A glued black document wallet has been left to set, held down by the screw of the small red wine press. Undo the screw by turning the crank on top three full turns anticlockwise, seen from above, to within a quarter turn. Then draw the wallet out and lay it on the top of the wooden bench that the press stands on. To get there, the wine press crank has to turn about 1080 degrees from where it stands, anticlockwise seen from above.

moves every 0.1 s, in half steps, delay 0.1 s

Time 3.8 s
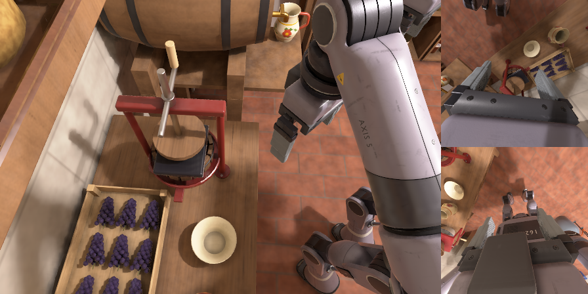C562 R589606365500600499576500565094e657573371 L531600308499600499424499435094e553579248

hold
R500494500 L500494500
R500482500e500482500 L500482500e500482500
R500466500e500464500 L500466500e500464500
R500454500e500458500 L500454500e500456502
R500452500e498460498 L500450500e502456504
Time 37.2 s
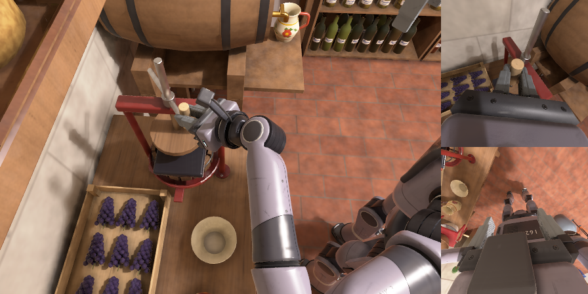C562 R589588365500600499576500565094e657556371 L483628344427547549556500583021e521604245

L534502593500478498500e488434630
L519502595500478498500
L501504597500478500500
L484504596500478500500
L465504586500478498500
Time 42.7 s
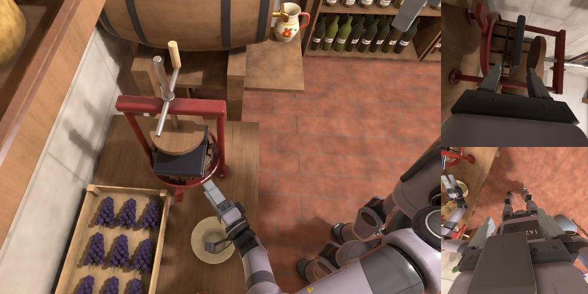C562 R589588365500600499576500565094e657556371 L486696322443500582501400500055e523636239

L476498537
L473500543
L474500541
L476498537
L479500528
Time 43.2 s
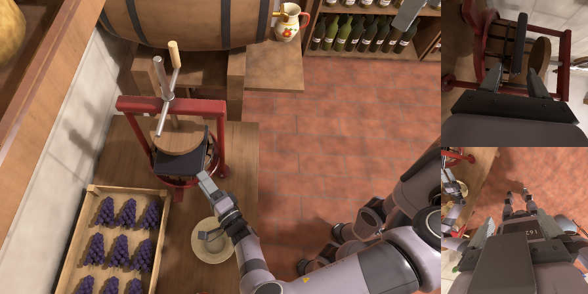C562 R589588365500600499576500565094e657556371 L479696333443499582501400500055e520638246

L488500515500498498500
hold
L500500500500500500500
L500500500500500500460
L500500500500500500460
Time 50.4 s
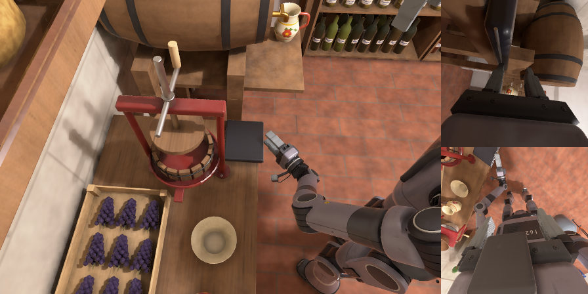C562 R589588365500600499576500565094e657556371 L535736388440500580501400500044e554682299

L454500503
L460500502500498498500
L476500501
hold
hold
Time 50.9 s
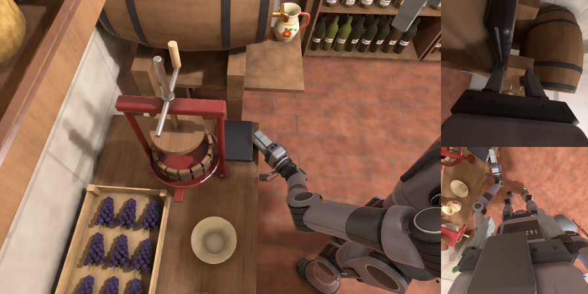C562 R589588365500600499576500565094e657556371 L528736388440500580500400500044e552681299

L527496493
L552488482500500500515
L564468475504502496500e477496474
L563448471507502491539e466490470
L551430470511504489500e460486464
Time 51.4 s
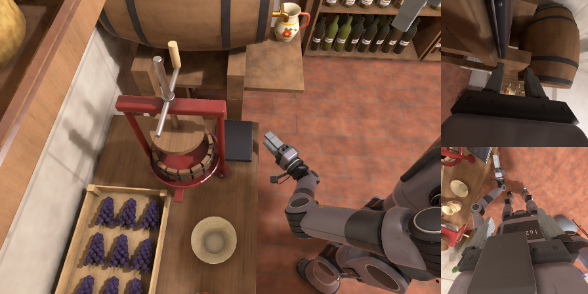C562 R589588365500600499576500565094e657556371 L541729383440501580496400498044e548680294

L537422472513504487540e458482464
L526434479511504487540
L519452486509502491540
L509474493506502497540
L504492500502500500527
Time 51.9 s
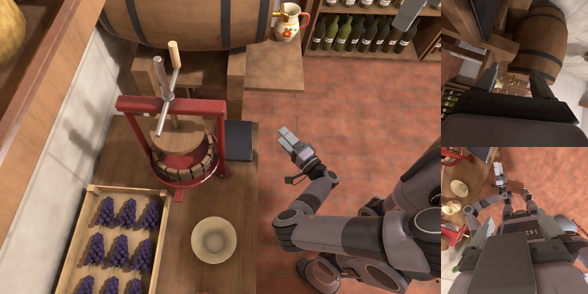C562 R589588365500600499576500565094e657556371 L548715377442500582486401490084e540677287

hold
L500500500
hold
hold
hold
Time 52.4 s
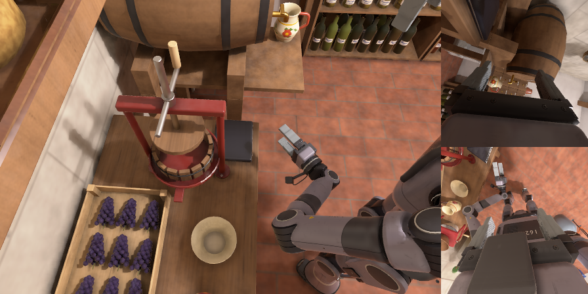C562 R589588365500600499576500565094e657556371 L548714378442500581486401490094e540677287

hold
hold
hold
hold
hold
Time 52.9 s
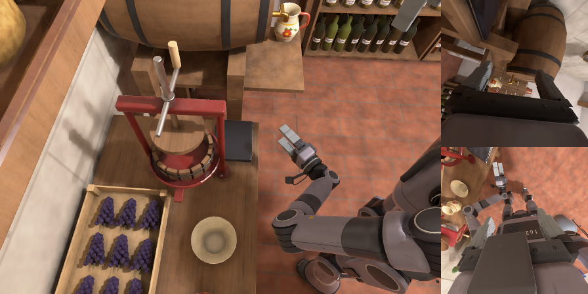C562 R589588365500600499576500565094e657556371 L548714378442500581486401490094e540677287

hold
hold
hold
hold
hold
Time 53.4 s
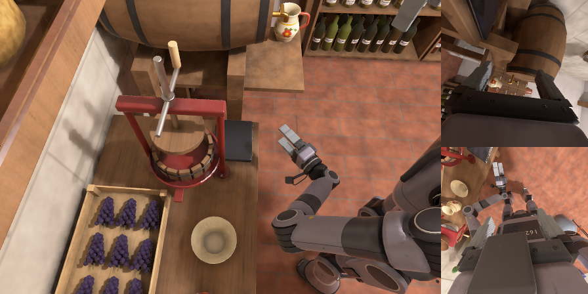C562 R589588365500600499576500565094e657556371 L548714378442500581486401490094e540677287

done
